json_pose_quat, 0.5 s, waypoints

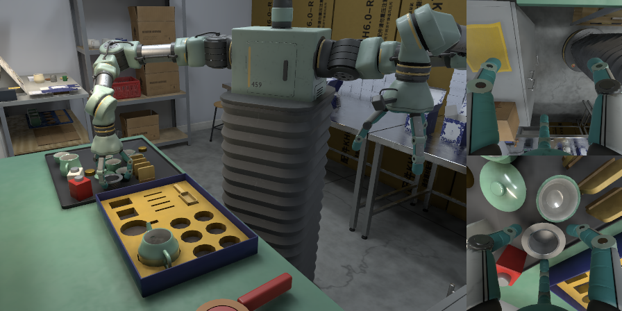R 403 -415 946, 0 0 -100, 14 99 0, 81, tips 0 -49 147, 42 24 147, -41 24 147. L 376 403 1181, 0 0 -100, 0 -100 0, 142, tips 0 82 147, 71 -41 147, -71 -41 147. Base. Camera 1157 428 1456, -82 -43 -38, -47 88 0
{"right": {"position": [0.403, -0.415, 0.946], "rotation": [0.001, 0.069, 0.998, -0.001], "gripper": 0.081, "thumb": [0.000, -0.049, 0.147], "index": [0.042, 0.024, 0.147], "middle": [-0.041, 0.024, 0.147]}, "left": {"position": [0.376, 0.403, 1.181], "rotation": [0.000, -1.000, 0.000, 0.001], "gripper": 0.142, "thumb": [0.000, 0.082, 0.147], "index": [0.071, -0.041, 0.147], "middle": [-0.071, -0.041, 0.147]}, "base": [0.000, 0.000, 0.000]}

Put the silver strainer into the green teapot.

{"right": {"rotation": [0.000, 0.063, 0.998, -0.003], "gripper": 0.074, "thumb": [0.000, -0.043, 0.147], "index": [0.038, 0.022, 0.147], "middle": [-0.038, 0.022, 0.147]}, "left": {"position": [0.375, 0.403, 1.181]}}
